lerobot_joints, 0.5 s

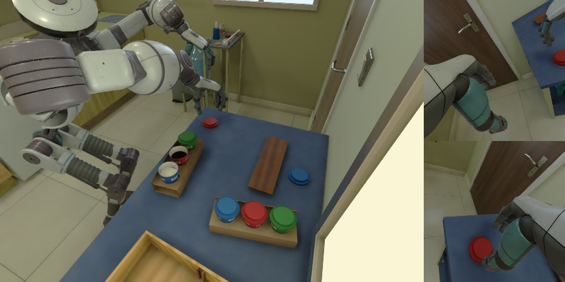R joints -16 139 56 124 74 -47 65, 677 -47 88, 0 0 -100, 90 43 0, 69, tips 21 13 153, 30 103 154, 5 103 155. L joints 148 68 -92 132 77 -77 57, 620 225 165, 0 1 -100, -99 16 0, 80, tips 21 -7 153, 30 -108 155, 6 -108 154. Torso joints 283. Camera 725 -859 631, -4 74 -67, 100 3 -3
{"right_j1.pos": -16.4, "right_j2.pos": 139.5, "right_j3.pos": 55.6, "right_j4.pos": 124.0, "right_j5.pos": 73.7, "right_j6.pos": -47.1, "right_j7.pos": 65.4, "right_grip.pos": 58, "right_thumb_x.pos": 21.1, "right_thumb_y.pos": 13.0, "right_thumb_z.pos": 153.4, "right_index_x.pos": 30.0, "right_index_y.pos": 102.7, "right_index_z.pos": 154.3, "right_middle_x.pos": 5.5, "right_middle_y.pos": 102.8, "right_middle_z.pos": 154.6, "left_j1.pos": 147.6, "left_j2.pos": 68.5, "left_j3.pos": -91.8, "left_j4.pos": 132.4, "left_j5.pos": 77.1, "left_j6.pos": -77.4, "left_j7.pos": 57.2, "left_grip.pos": 67, "left_thumb_x.pos": 21.1, "left_thumb_y.pos": -7.4, "left_thumb_z.pos": 152.9, "left_index_x.pos": 29.8, "left_index_y.pos": -108.3, "left_index_z.pos": 154.6, "left_middle_x.pos": 5.6, "left_middle_y.pos": -108.0, "left_middle_z.pos": 154.2, "t1.pos": 282.7}

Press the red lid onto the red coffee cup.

{"right_j1.pos": -21.3, "right_j2.pos": 138.9, "right_j3.pos": 57.4, "right_j4.pos": 124.3, "right_j5.pos": 68.4, "right_j6.pos": -47.8, "right_j7.pos": 67.5, "right_grip.pos": 59, "right_thumb_x.pos": 21.1, "right_thumb_y.pos": 12.2, "right_thumb_z.pos": 153.8, "right_index_x.pos": 30.0, "right_index_y.pos": 103.1, "right_index_z.pos": 155.1, "right_middle_x.pos": 5.5, "right_middle_y.pos": 102.6, "right_middle_z.pos": 154.7, "left_j1.pos": 147.4, "left_j2.pos": 68.5, "left_j3.pos": -91.9, "left_j4.pos": 132.4, "left_j5.pos": 77.0, "left_j6.pos": -77.3, "left_j7.pos": 57.2, "left_grip.pos": 68, "left_thumb_x.pos": 21.3, "left_thumb_y.pos": -6.8, "left_thumb_z.pos": 152.9, "left_index_x.pos": 29.7, "left_index_y.pos": -108.2, "left_index_z.pos": 154.5, "left_middle_x.pos": 5.7, "left_middle_y.pos": -108.2, "left_middle_z.pos": 154.2, "t1.pos": 283.6}
